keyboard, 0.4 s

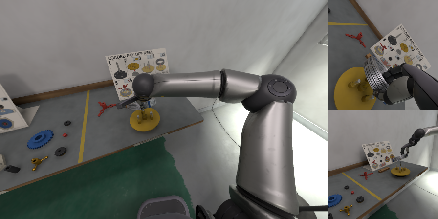R -105 359 355, -1 100 2, -38 -2 93, 16, tips 12 29 104, 18 59 105, 4 55 107, -11 60 103. Base. Head -7 47. Camera 549, 0 73 68, 100 0 0

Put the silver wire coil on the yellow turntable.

> d1 f38 s3 i2 j1 x15
